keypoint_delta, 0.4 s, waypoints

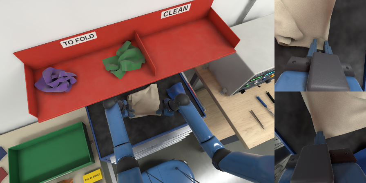R 113 973 334, -44 90 3, 8 0 100, 0. L -55 973 329, 44 90 5, 11 0 -99, 24. Base. Camera 991, -2 90 44, 100 2 0

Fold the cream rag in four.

R499501501501501500501501500 L479507500498500499498501499 B500500500
